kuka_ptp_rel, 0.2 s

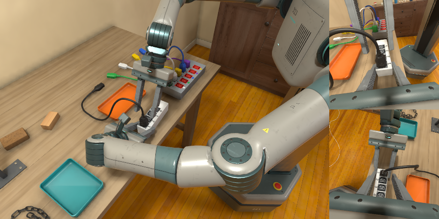R joints 93 4 -97 84 86 -60 20, 645 190 102, 19 38 -91, 89 -46 0, 54. L joints 77 37 -93 56 141 -88 74, 647 207 27, -38 -72 -58, -89 46 1, 50. Torso joints 615. Camera 582 680 661, -1 -67 -75, -100 -1 2

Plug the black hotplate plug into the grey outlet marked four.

L: GRIP(39.4)
